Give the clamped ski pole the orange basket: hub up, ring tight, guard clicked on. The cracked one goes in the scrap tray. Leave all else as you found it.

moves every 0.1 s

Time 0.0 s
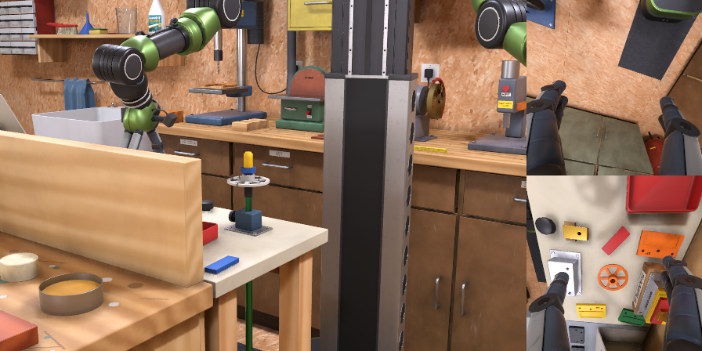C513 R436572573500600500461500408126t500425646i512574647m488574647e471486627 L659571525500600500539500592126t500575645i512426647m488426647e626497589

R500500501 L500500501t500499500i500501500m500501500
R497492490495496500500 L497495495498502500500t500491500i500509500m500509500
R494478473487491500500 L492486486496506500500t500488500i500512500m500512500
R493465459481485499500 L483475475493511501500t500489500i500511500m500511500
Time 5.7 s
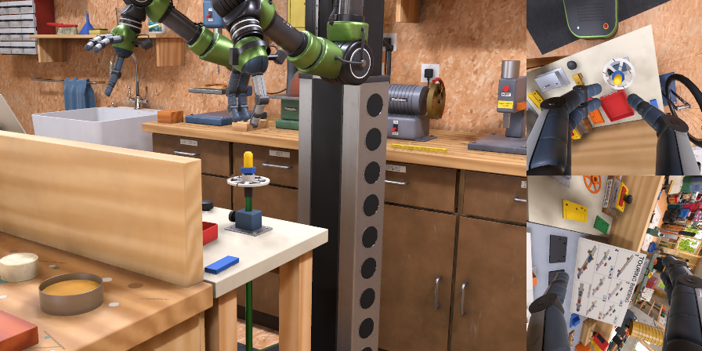C513 R397522651464562430494424436126t500425646i512574647m488574647e485517714 L491541559495600509551510415036t500527646i512474647m488474647e546517623

hold
hold
hold
hold
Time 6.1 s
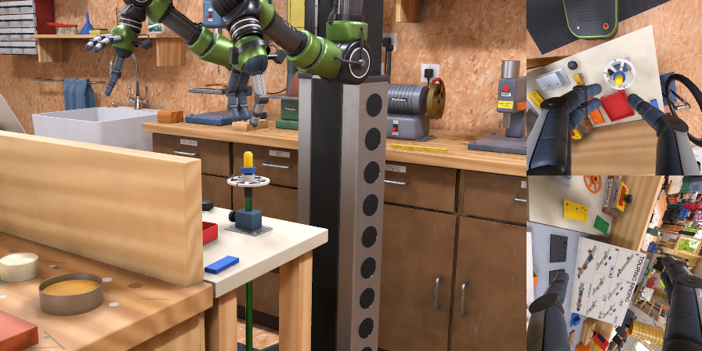C513 R397522651464561430494423436126t500425646i512574647m488574647e485517715 L491541559495600508551510415036t500527646i512474647m488474647e546517623

hold
hold
R500501503 L502518500t500495500i500505500m500505500
L505536498t500489497i500508498m500508498
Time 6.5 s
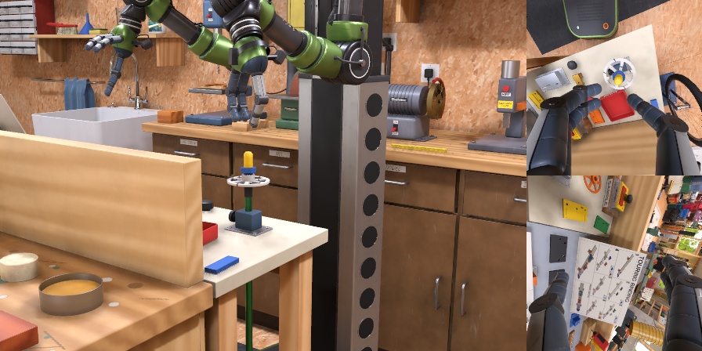C513 R397522651464561430494423436126t500425646i512574647m488574647e485517714 L491542559495600508551510415035t500526646i512475647m488475647e547517624

L505545499t500497500i500503500m500503500
L503541500t500490497i500508498m500508498
L501533501t500481492i500516495m500516495
R500501502 L500525502t500496499i500504499m500504499
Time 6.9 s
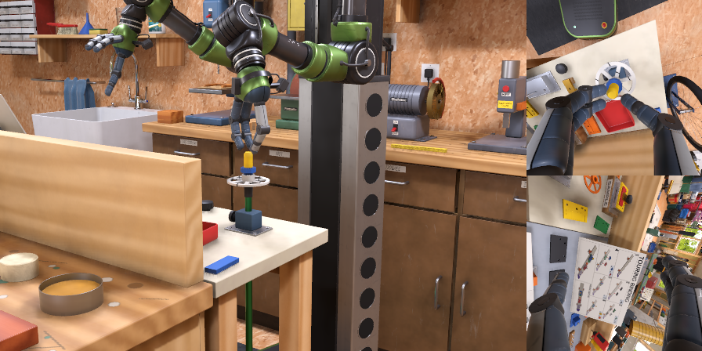C513 R397522651464561430494423436126t500425646i512574647m488574647e485517715 L492556558495600509551510415012t500514643i512484645m488484645e550517627

L500518502t500508503i500495502m500495502
L501512502t500515506i500490503m500491503
L501509502t500511504i500491503m500491503
Lt500504501i500497501m500497501
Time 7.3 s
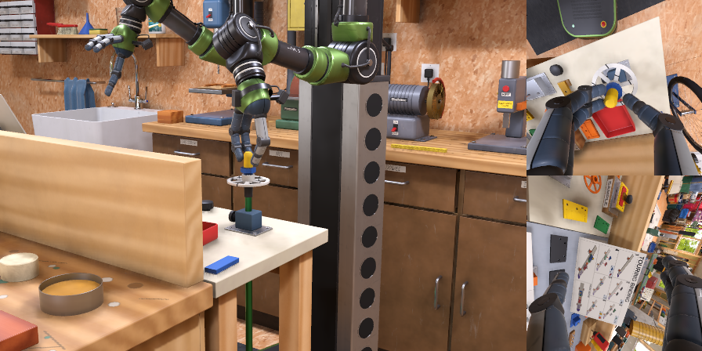C513 R397522651464561430494423436126t500425646i512574647m488574647e485517715 L492560558495600509551510415023t500521645i512481646m488481646e551517627

Lt500500499
Lt500499500i500501500m500501500
Lt500499500
hold
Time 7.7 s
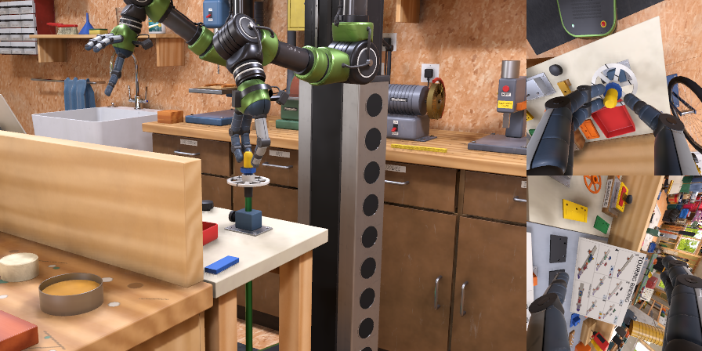C513 R397522651464561430494423436126t500425646i512574647m488574647e485517715 L492561558495600508551510415026t500522646i512479647m488479647e551517627

hold
hold
L499500502
L498500502
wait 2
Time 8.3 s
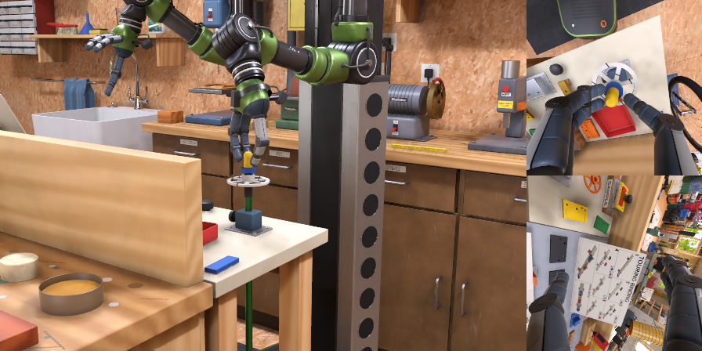C513 R397522651464561430494423436126t500425646i512574647m488574647e485517715 L492561558495600508551510415025t500522646i512479647m488479647e551517627

hold
Lt500495500i500505500m500505500
L499500503t500489500i500511500m500506500
Lt500495500i500506500m500506500
Lt500494500i500506500m500506500
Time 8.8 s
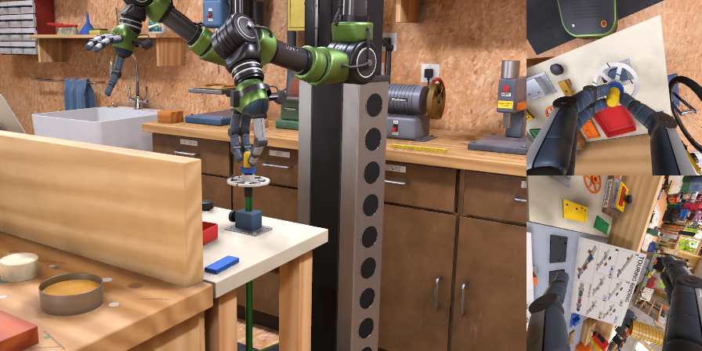C513 R397522651464561430494423436126t500425646i512574647m488574647e485517715 L492561558495600508551510415012t500515646i512486647m488485647e551517627

Lt500499499i500501499m500503499
Lt500489496i500508497m500507497
Lt500483492i500513494m500511495
hold
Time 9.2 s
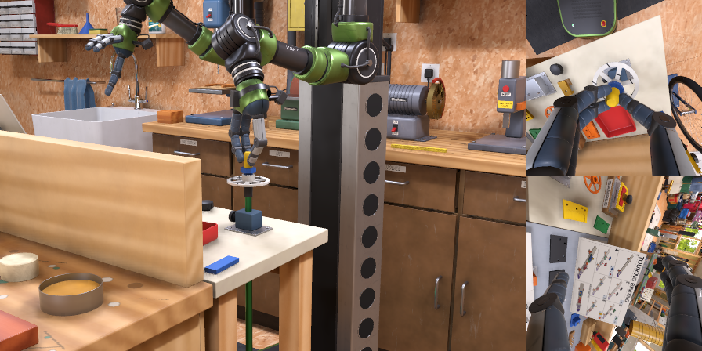C513 R397522651464561430494423436126t500425646i512574647m488574647e485517714 L492561558495600508551510415006t500512645i512488646m488490645e551517627

L499499502t500482492i500515494m500510496
L499496502t500481490i500516493m500511495
L499493502t500479489i500518492m500513494
L499488502t500477487i500520491m500515493
L500482503t500479489i500519491m500513493
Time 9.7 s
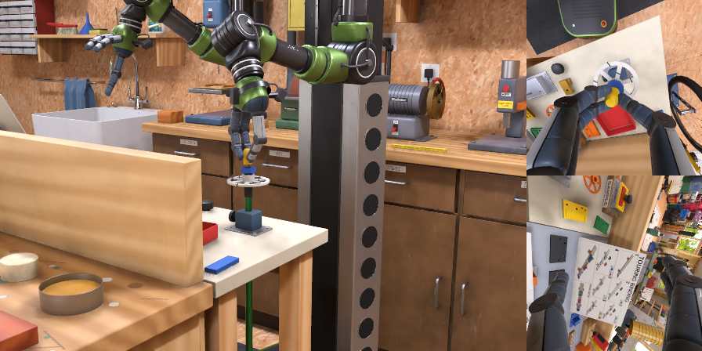C513 R397522651464561430494423436126t500425646i512574647m488574647e485517714 L492559558495600508551510415005t500511644i512488646m488490645e550517627

L500478500t500484493i500515494m500510496
L500480486500502500500i500516493m500510495
L500487469500504500500t500483492m500511495
L500504455501505500500
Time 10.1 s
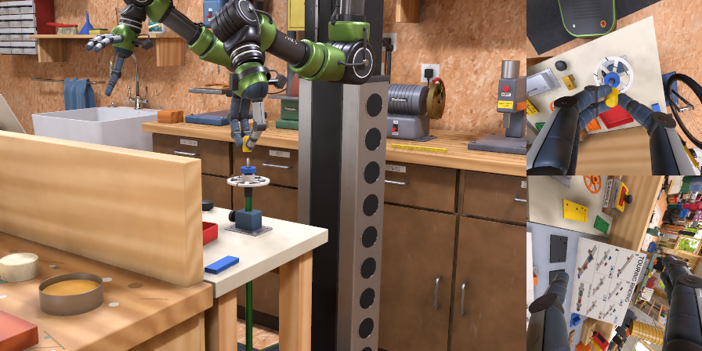C513 R397522651464561430494423436126t500425646i512574647m488574647e485517715 L491552554495600509550510414005t500511644i512488646m488490645e547517624

L500520450501506500500
L500536452500506500500t500482491i500517492m500512495
L500545458499506500500t500480490i500519491m500514494
L500553467499506501500t500477488i500521490m500516493
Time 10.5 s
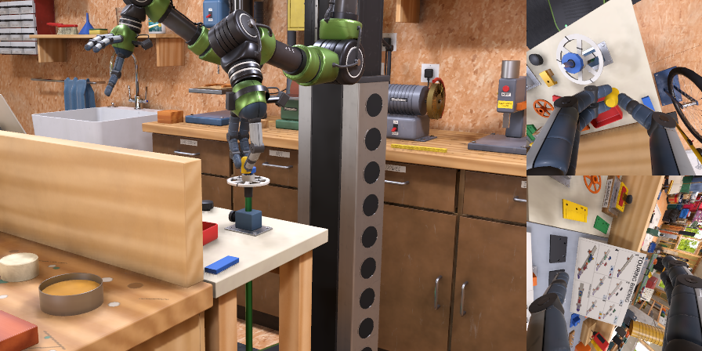C513 R397522651464561430494423436126t500425646i512574647m488574647e485517715 L491562537496599510544511411005t500511644i512488646m488490645e541516616

L500558475499506501500t500476487i500522489m500517492
L500562484500506501500t500477487
L500562490499506501500m500516492
L501554496
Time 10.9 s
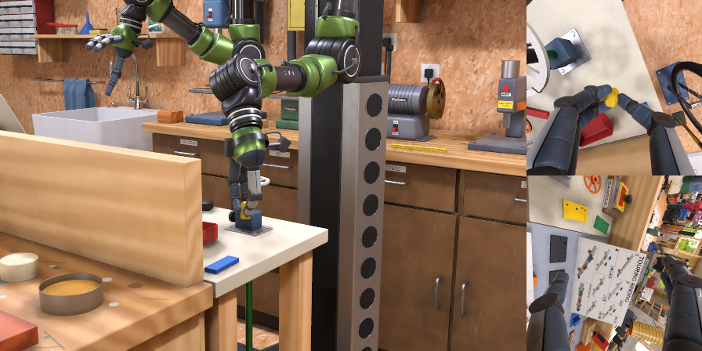C513 R397522651464561430494423436126t500425646i512574647m488574647e485517715 L491582529496599511537512408004t500510644i512488646m488490645e538515611

L501542500499502500500
L500527503
L500515503
Lt500480490i500521490m500515493
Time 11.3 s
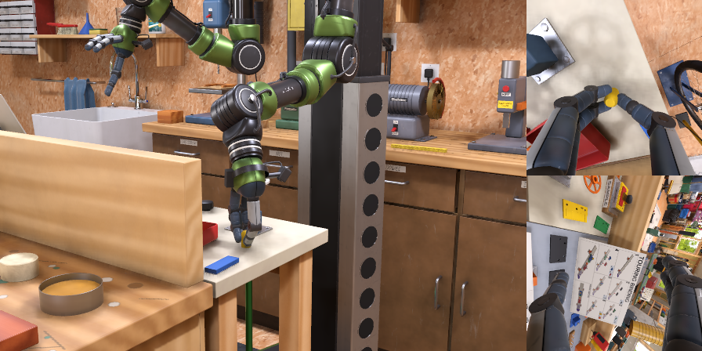C513 R397522651464561430494423436126t500425646i512574647m488574647e485517715 L491593529496599511535512407004t500510644i512488646m488490645e537515610

Lt500485493i500516492m500510495
hold
hold
L500501502t500492497i500509497m500506498
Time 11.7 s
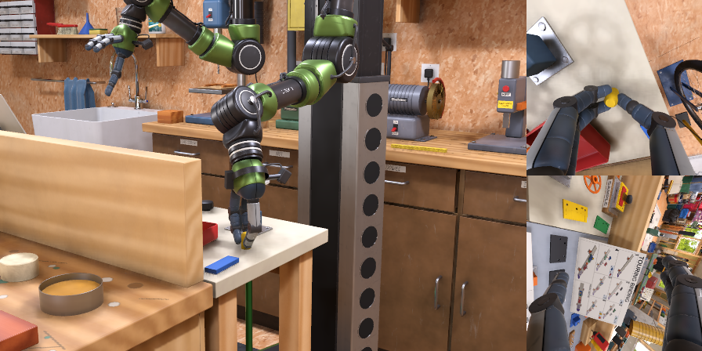C513 R397522651464561430494423436126t500425646i512574647m488574647e485517715 L491594529496599511535511407005t500511644i512488646m488490645e537515610

L500502502t500499500i500500501m500501500
Lt500501500i500499500m500499500
L501503502t500503500i500498500m500498500
Lt500503500i500497500m500497500
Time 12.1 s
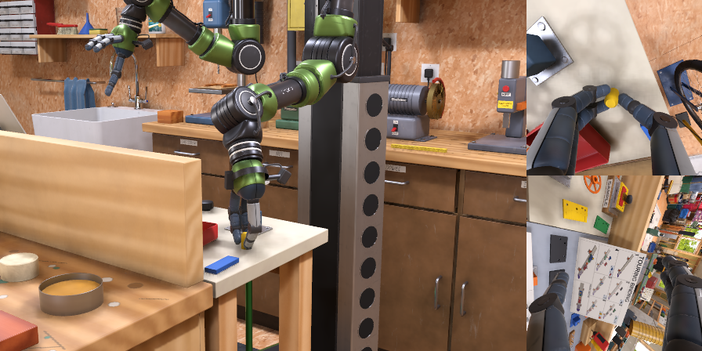C513 R397522651464561430494423436126t500425646i512574647m488574647e485517715 L491594529496599511535511407009t500513645i512486647m488488645e537515610

L500501501t500508500i500491500m500491501
L500490501t500512501i500489500m500486501
L500478502i500491500m500490501
L500467503499502500500i500495500
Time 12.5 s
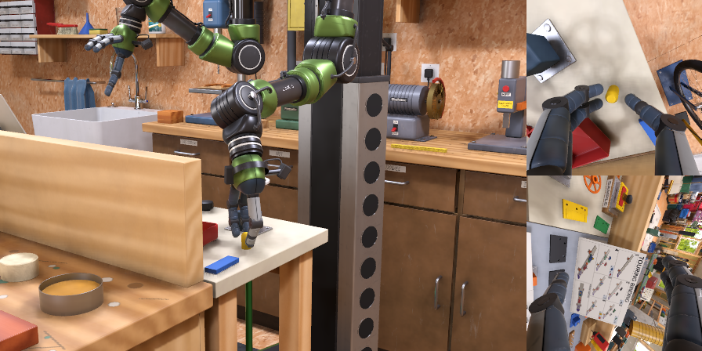C513 R397522651464561430494423436126t500425646i512574647m488574647e485517715 L491590529496599511535511407031t500525645i512476647m488476646e538515610

L500460505498503500500
L500455508497503499500
L500450511497503499500
L500449517497503499500m500499500
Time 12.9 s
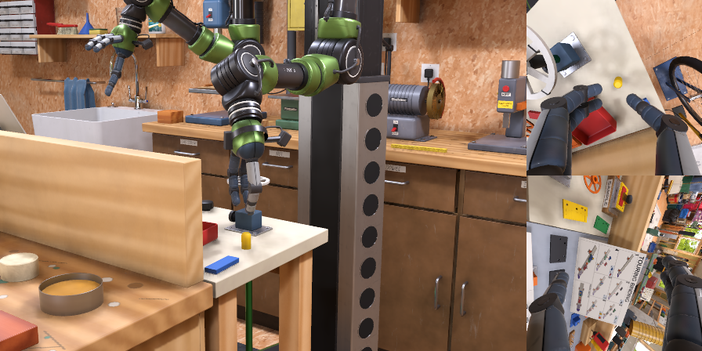C513 R397522651464561430494423436126t500425646i512574647m488574647e485517715 L491574531497600507532508406033t500526645i512475647m488476646e540516614

L500450523497504499500
L501454531497504499500
L501459537498503499500
L501466543498503499500
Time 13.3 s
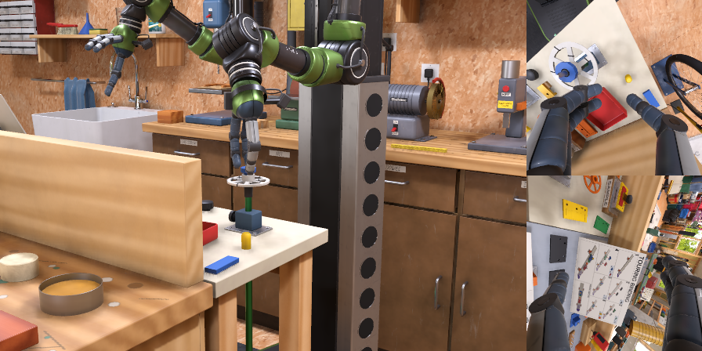C513 R397522651464561430494423436126t500425646i512574647m488574647e485517715 L491559541498600504528504404034t500526645i512475647m488475646e544517621

L500475548498503499500
L500489550497504499500
L500504547
L500523534499502499500
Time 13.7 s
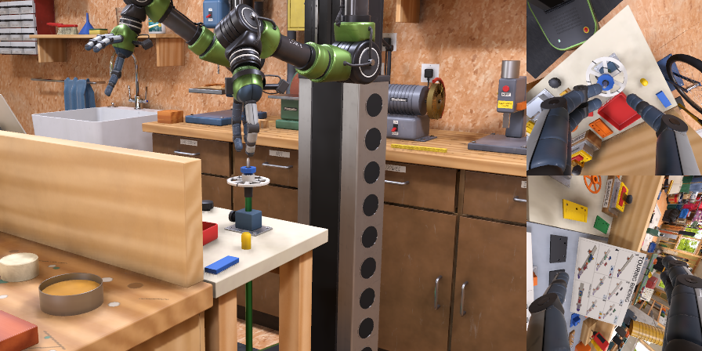C513 R397522651464561430494423436126t500425646i512574647m488574647e485517715 L491555556500600500524500403034t500526645i512475647m488475646e552517629

L500536518
L500533507500501500500
L500523502
hold
